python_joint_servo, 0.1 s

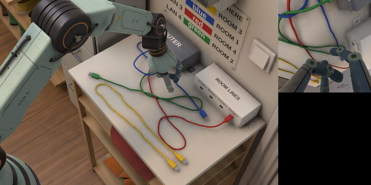R joints -19 41 85 -28 44 87, 581 127 70, 20 -24 -95, 63 -71 31, 33, tips 0 28 102, 20 12 147, -19 11 147. Torso joints 290. Base. Camera 156 -559 1149, 24 53 -82, 91 -42 0
arm.servo_j([-0.330, 0.711, 1.485, -0.488, 0.771, 1.514])
arm.gripper.move(0.033)
arm.move_thumb(0.000, 0.028, 0.102)
arm.move_index(0.020, 0.012, 0.147)
arm.move_middle(-0.019, 0.011, 0.147)
torso.move(0.290)
base.move(0.000, 0.000, 0.000)

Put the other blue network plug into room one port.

arm.servo_j([-0.287, 0.786, 1.354, -0.520, 0.888, 1.710])
arm.move_index(0.019, 0.011, 0.147)
arm.move_middle(-0.019, 0.012, 0.147)
